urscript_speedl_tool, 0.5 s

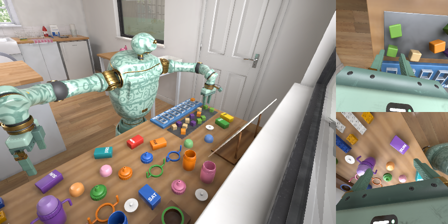R -423 428 389, 1 100 0, -35 0 94, 110. L 308 557 1080, 0 100 0, -79 0 -61, 40. Base. Camera 1411, 2 51 86, 100 -4 0

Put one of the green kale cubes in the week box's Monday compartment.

speedl(in_tool([0.000, 0.000, 0.000, 0.00, 0.00, 0.00]), a=5) # right
rq_move(0) # right
speedl(in_tool([0.001, -0.002, 0.027, 0.00, 0.00, 0.00]), a=5) # left
rq_move(162) # left
set_base([0.000, 0.000, 0.000])
